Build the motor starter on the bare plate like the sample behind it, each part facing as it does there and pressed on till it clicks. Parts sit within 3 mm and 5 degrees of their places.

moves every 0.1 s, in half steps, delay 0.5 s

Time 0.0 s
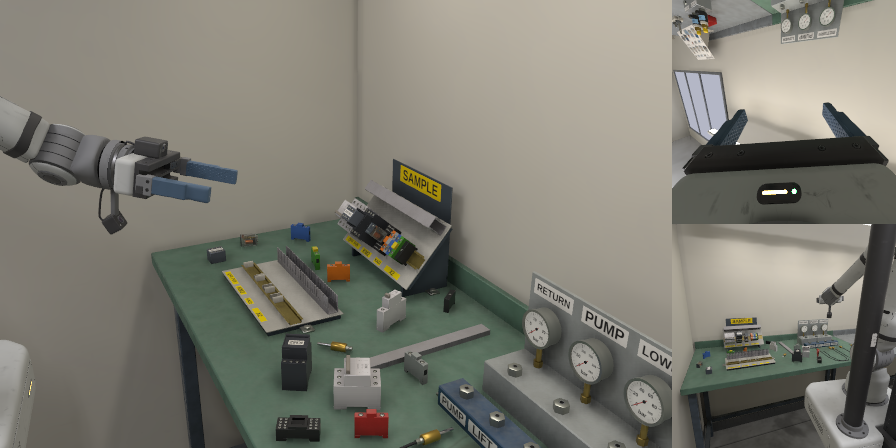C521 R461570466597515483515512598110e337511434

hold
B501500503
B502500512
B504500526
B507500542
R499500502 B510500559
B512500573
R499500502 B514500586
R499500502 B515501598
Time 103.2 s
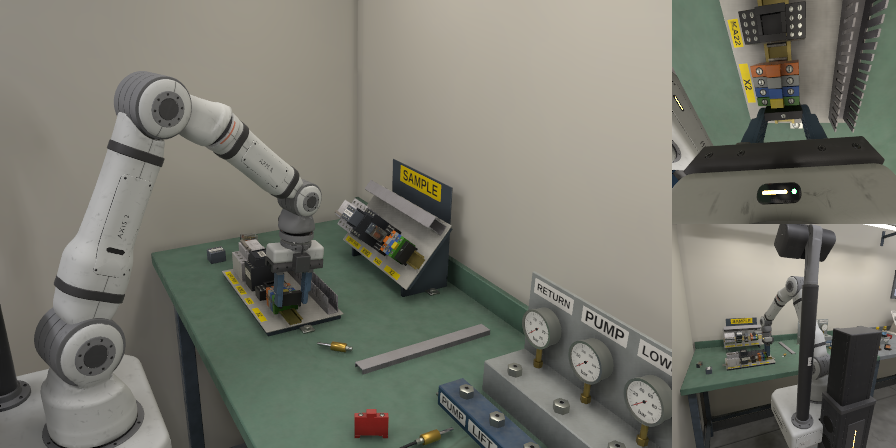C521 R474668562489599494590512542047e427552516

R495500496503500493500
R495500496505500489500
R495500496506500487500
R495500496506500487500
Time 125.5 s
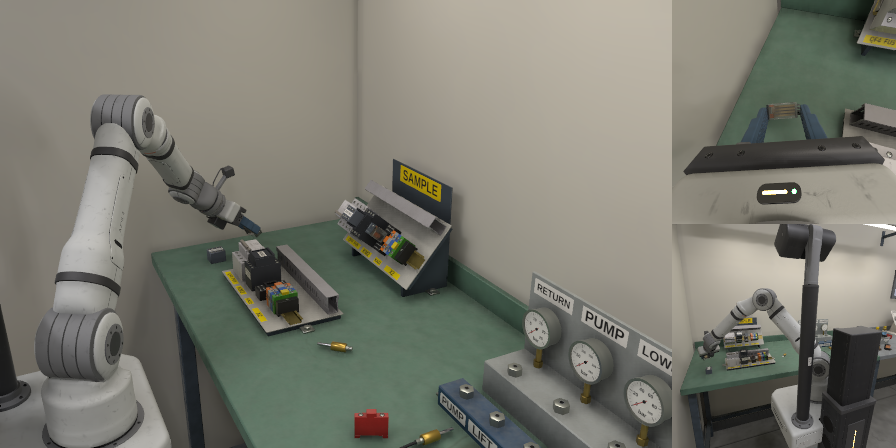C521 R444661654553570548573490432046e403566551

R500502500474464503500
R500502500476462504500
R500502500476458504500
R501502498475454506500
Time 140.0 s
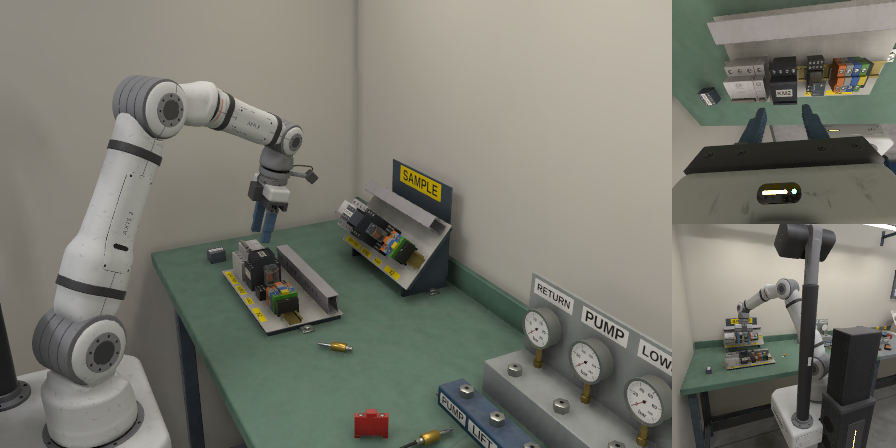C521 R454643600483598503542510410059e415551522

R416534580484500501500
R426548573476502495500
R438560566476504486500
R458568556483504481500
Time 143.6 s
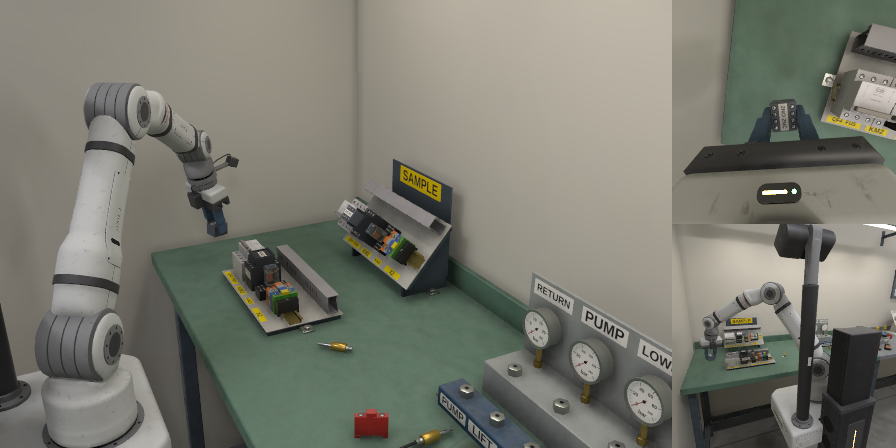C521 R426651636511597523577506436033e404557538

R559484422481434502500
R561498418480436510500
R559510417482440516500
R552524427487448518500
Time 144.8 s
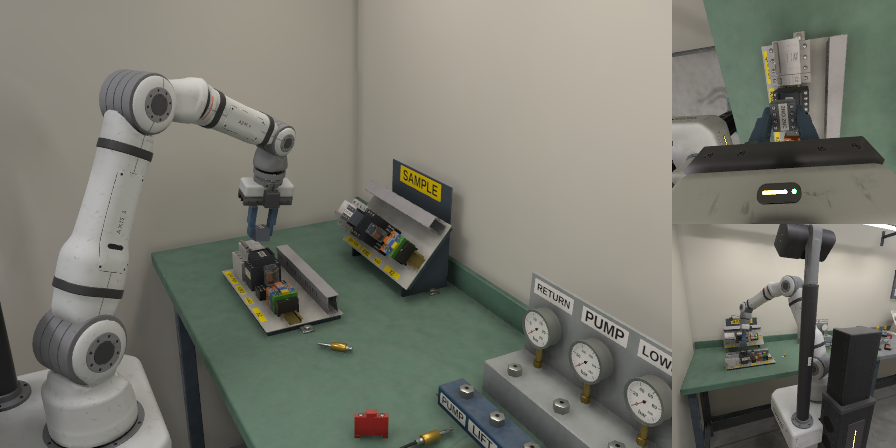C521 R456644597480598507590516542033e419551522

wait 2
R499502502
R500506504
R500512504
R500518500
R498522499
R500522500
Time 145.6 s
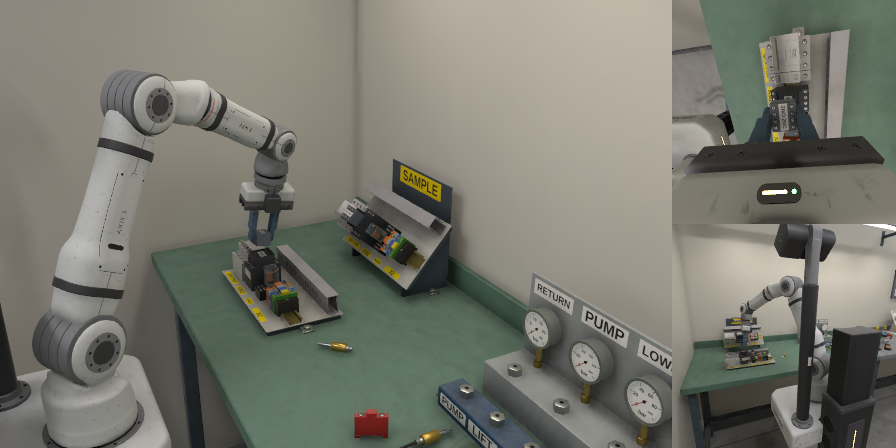C521 R456645597480598507590515541033e419551522

R501516503
R501508503
R502504505
R504504511501500498500
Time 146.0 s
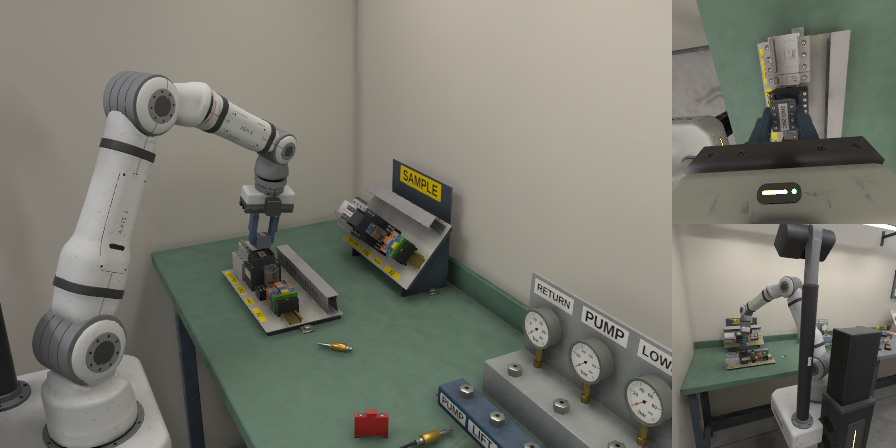C521 R456648598480598507590516541033e420552523

R503506508507500494500
R501508503516500490500
R500508500523500489500
R500508500523500489500
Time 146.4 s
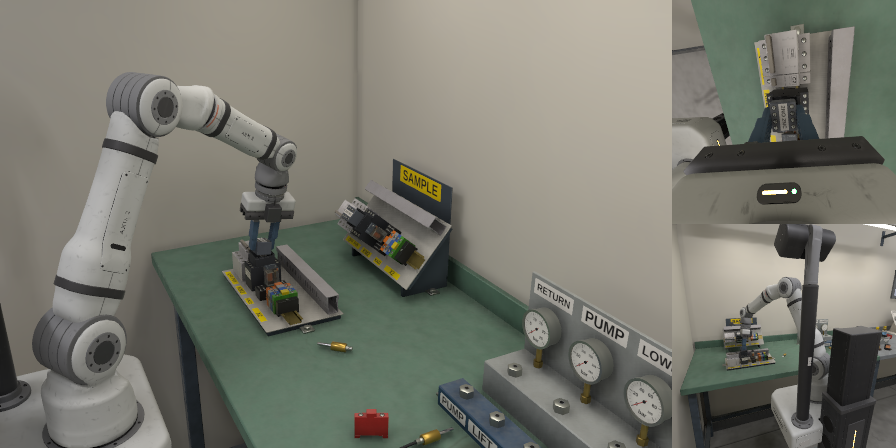C521 R456651598480598507590515541033e420553524

R499508497514500493500
hold
hold
R500514500500500500500
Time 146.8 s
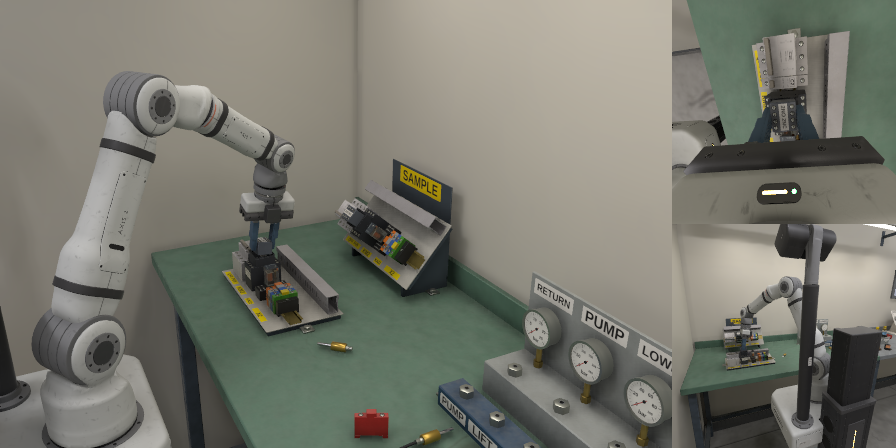C521 R456651599485598514590508542033e418551521

R499520502
R498528504
R497536505
R497536505
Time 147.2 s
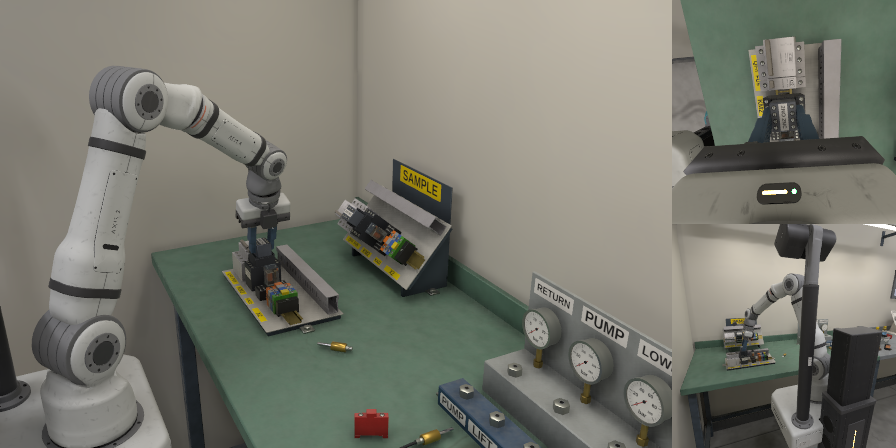C521 R456652598488597523590501543033e416549518

R497534505
R498522504
R499510502
R500502500
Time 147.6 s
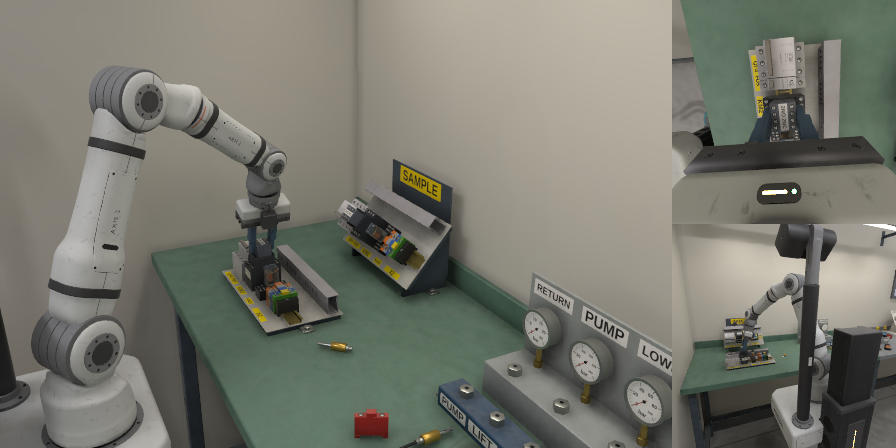C521 R456652598488596524590500543033e417549518

R500496500
R500494500
hold
hold
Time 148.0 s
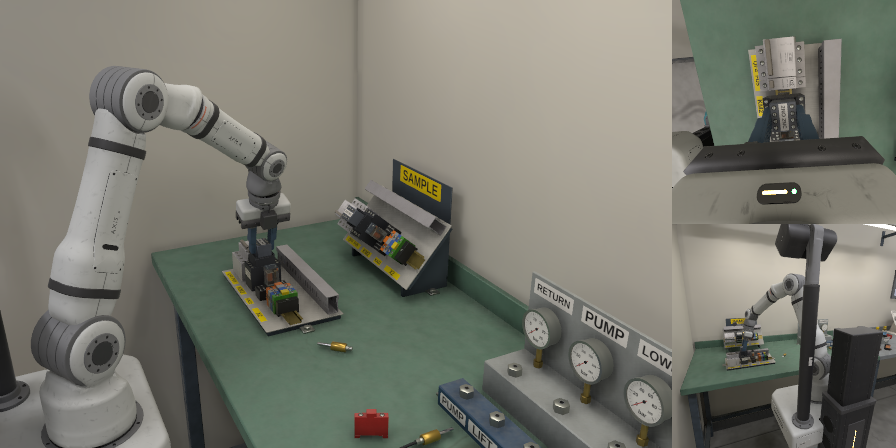C521 R456652598488596524590500543033e416549518

R500494500500500500510
R500494500500500500509
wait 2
R501496498
R503486495
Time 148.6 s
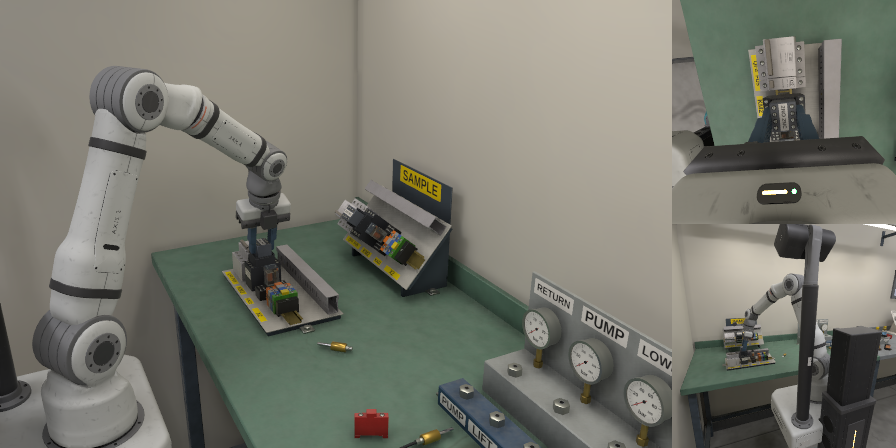C521 R456652598488596524590500543033e416549517

R503466488503500495540
R500444482505502485540
R495428478509502476540
R494424475511504468540
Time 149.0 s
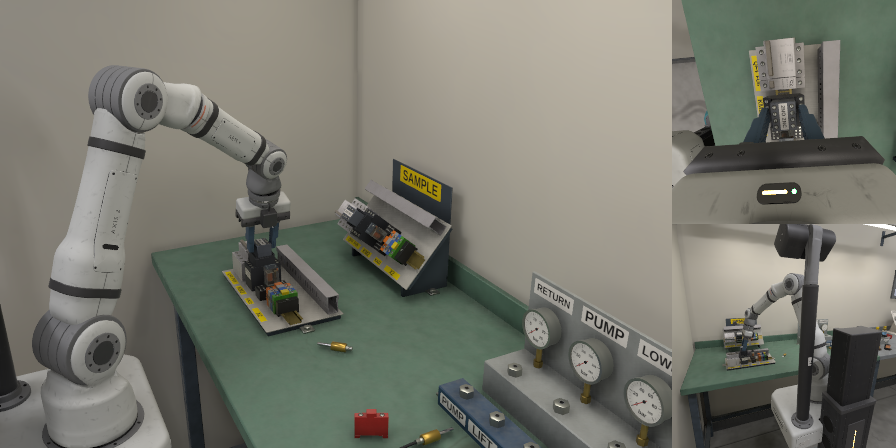C521 R456651598488596524590500543042e416549517

R495434478511504468540
R495446482510504474540
R498464490507504481540
R501480494502502490500
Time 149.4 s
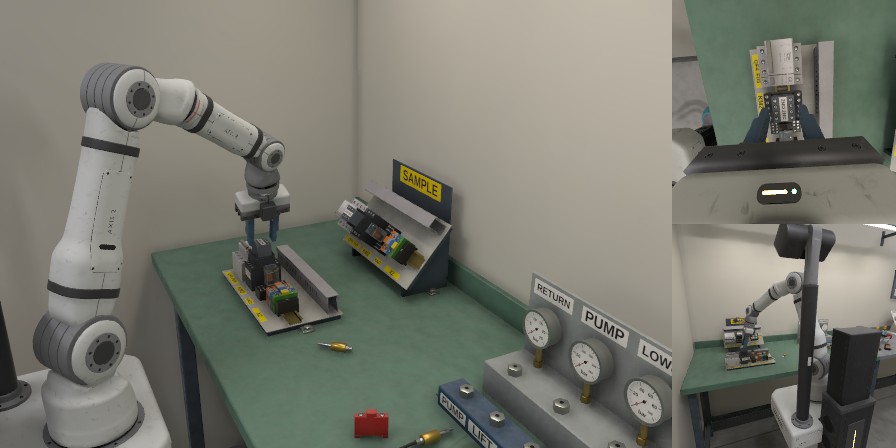C521 R456642596495596526590493542047e410545508

R499492497500500496500
hold
hold
hold
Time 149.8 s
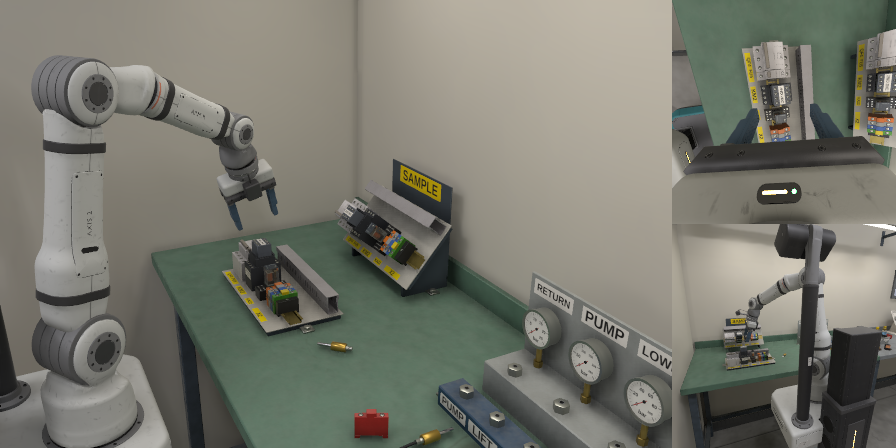C521 R455629592516593533588471538083e401542496

hold
hold
hold
hold
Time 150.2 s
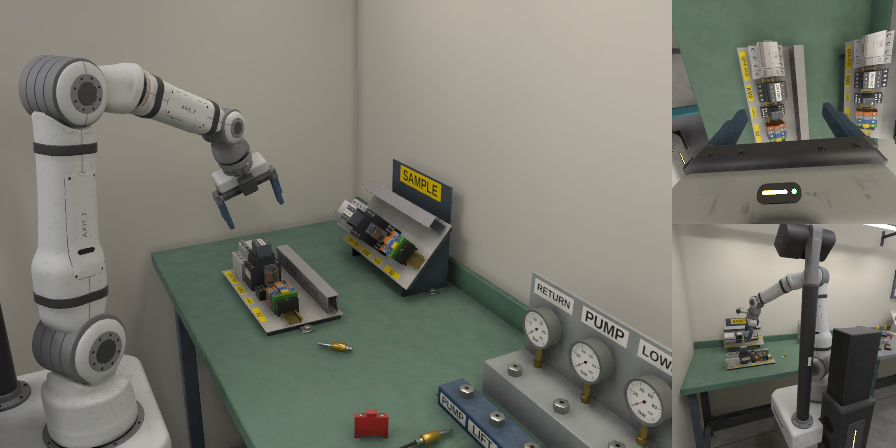C521 R455628591520592534587468538109e400542495

hold
hold
hold
hold
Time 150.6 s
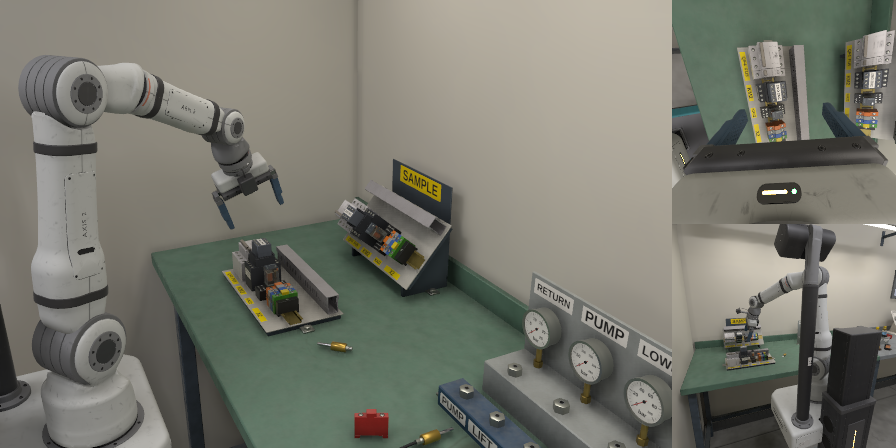C521 R455628591519592534587468538109e400542495

hold
hold
hold
hold
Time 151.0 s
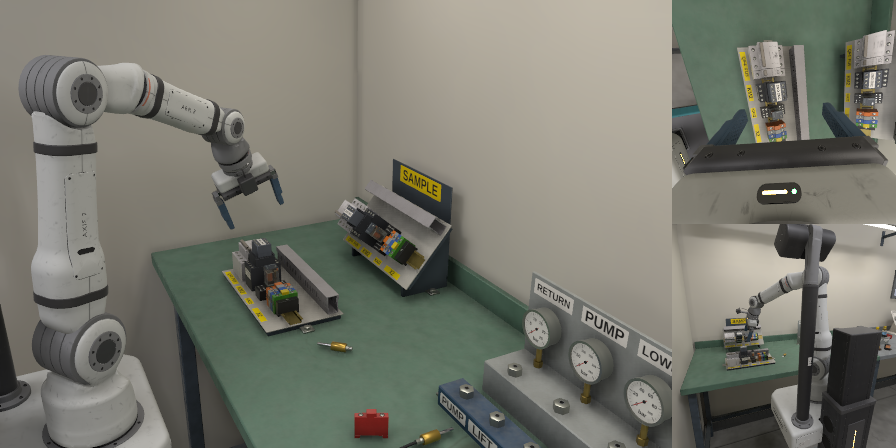C521 R455628591519592534587468538109e400542495

done
